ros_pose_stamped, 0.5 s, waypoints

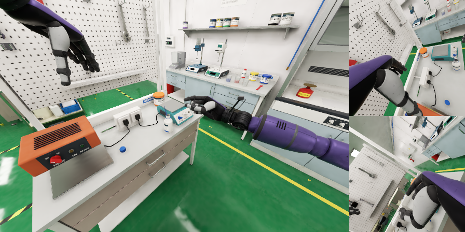R 814 -77 252, 0 100 7, 100 1 -8, 38, tips 26 38 210, 26 127 211, 11 76 130, -17 70 116, -37 68 104. L 685 418 471, 0 0 -100, -100 0 0, 168, tips 26 19 216, 37 -183 218, 7 -183 219, -22 -184 213, -49 -181 180. Camera 147 0 614, 82 0 -58, 0 -100 0
right_pose: {position: {x: 0.8143, y: -0.0774, z: 0.2515}, orientation: {x: -0.502, y: -0.463, z: -0.495, w: 0.537}}
right_gripper: {position: 0.0376}
right_thumb: {thumb_x: 0.0261, thumb_y: 0.0376, thumb_z: 0.2098}
right_index: {index_x: 0.0262, index_y: 0.1266, index_z: 0.2112}
right_middle: {middle_x: 0.0109, middle_y: 0.0762, middle_z: 0.1296}
right_ring: {ring_x: -0.0171, ring_y: 0.0700, ring_z: 0.1156}
right_little: {little_x: -0.0370, little_y: 0.0680, little_z: 0.1040}
left_pose: {position: {x: 0.6846, y: 0.4177, z: 0.4709}, orientation: {x: -0.708, y: 0.706, z: 0.002, w: 0.001}}
left_gripper: {position: 0.1680}
left_thumb: {thumb_x: 0.0265, thumb_y: 0.0186, thumb_z: 0.2162}
left_index: {index_x: 0.0368, index_y: -0.1825, index_z: 0.2183}
left_middle: {middle_x: 0.0070, middle_y: -0.1831, middle_z: 0.2192}
left_ring: {ring_x: -0.0219, ring_y: -0.1840, ring_z: 0.2127}
left_little: {little_x: -0.0490, little_y: -0.1808, little_z: 0.1800}

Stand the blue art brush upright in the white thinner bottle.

finished: true
